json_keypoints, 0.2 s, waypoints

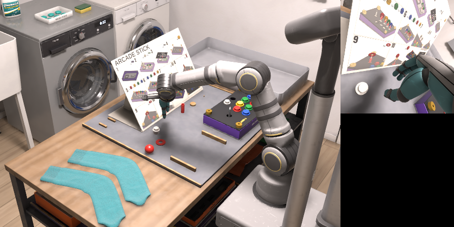R 559 -36 96, 0 -1 -100, 56 -83 1, 32, tips 12 17 105, 18 62 106, 3 62 105. Base. Camera -305 1063 1023, 50 -66 -55, -79 -61 1
{"arm": {"points": [558.7, -35.3, 216.4, 544.6, -14.6, 96.2, 574.0, -57.8, 96.6], "thumb": [12.4, 17.1, 104.8], "index": [17.6, 61.9, 105.9], "middle": [3.0, 61.9, 105.5]}, "base": [0.0, 0.0, 0.000]}

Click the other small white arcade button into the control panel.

{"arm": {"points": [574.1, -3.7, 205.0, 559.3, 17.9, 85.0, 588.8, -25.6, 85.0], "thumb": [12.5, 16.8, 104.8], "index": [17.6, 62.0, 105.9], "middle": [3.0, 62.0, 105.4]}, "base": [0.0, -0.1, 0.000]}
